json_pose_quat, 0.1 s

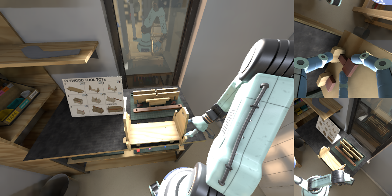R 236 -160 66, 10 61 -79, 28 74 61, 39, tips 0 -31 146, 22 15 144, -22 14 145. Base. Camera 46 180 696, 65 -25 -72, -37 -93 0
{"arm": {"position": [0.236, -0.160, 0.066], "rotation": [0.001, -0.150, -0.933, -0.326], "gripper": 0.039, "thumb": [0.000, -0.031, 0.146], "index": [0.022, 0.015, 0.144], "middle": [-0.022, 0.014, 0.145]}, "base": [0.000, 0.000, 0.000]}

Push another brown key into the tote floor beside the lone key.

{"arm": {"position": [0.235, -0.161, 0.070], "gripper": 0.024, "index": [0.017, 0.016, 0.143], "middle": [-0.016, 0.015, 0.143]}}
